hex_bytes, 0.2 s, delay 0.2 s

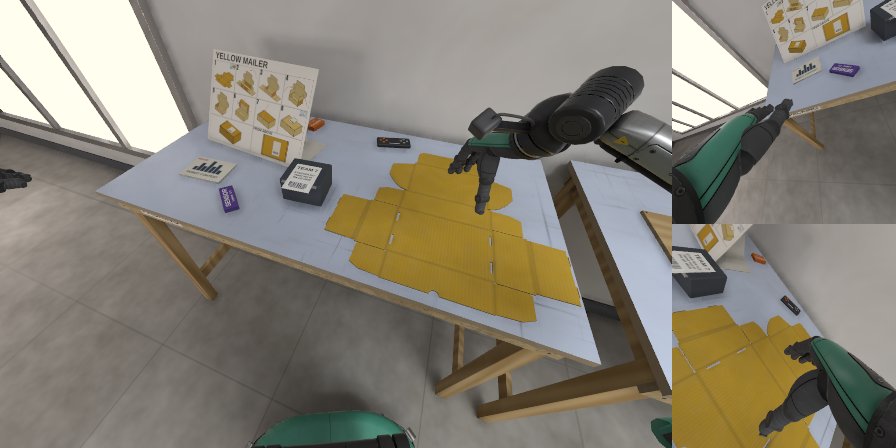R 256 306 375, 0 100 0, -7 0 100, 96, tips 15 -12 123, 21 106 124, 4 106 125, -13 107 122, -28 104 102. L -537 289 251, 0 100 0, 7 0 -100, 34, tips 65 -97 78, 26 -140 101, 4 -151 104, -17 -142 101, -38 -120 89. Base. Head -4 40. Camera 1281, 1 74 67, 100 -1 0

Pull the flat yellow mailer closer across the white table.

80080080080080080000091A8C680D80684D7E08008407FA80081A7FA800800800800800800800800800B4B7E97F67FF8097F67F0800800800800800800800800800800800800800800
